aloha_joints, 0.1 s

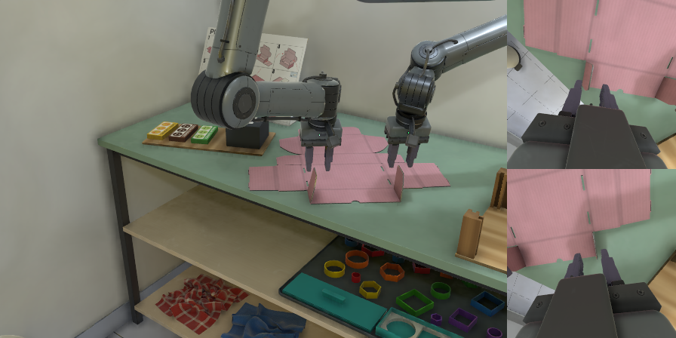R joints 43 28 -105 107 -51 -65 152, 253 -85 107, 27 0 -96, 1 -100 0, 36. L joints -22 18 -41 110 31 -70 14, 256 121 100, 22 0 -98, 0 -100 0, 36. Torso joints 657. Base. Camera -955 296 686, 90 -1 -44, -2 -100 -2
[-0.377, 0.321, -0.721, 1.917, 0.541, -1.225, 0.250, 0.38, 0.752, 0.496, -1.837, 1.875, -0.884, -1.126, 2.648, 0.38, 0.657, 0.000, 0.000, 0.000]

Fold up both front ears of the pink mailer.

[-0.392, 0.377, -0.770, 1.951, 0.604, -1.159, 0.255, 0.40, 0.753, 0.498, -1.839, 1.874, -0.878, -1.126, 2.642, 0.38, 0.657, 0.000, 0.000, 0.000]
